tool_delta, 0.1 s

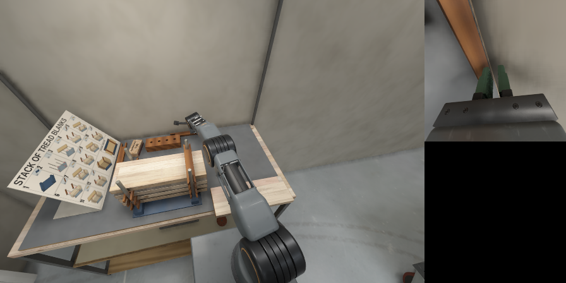R -119 663 773, -12 77 62, -14 -63 76, 14. Base. Head -12 46. Camera 727, 0 72 70, 100 0 0

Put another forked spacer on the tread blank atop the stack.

R502495510499501499500 B500500500 E500500
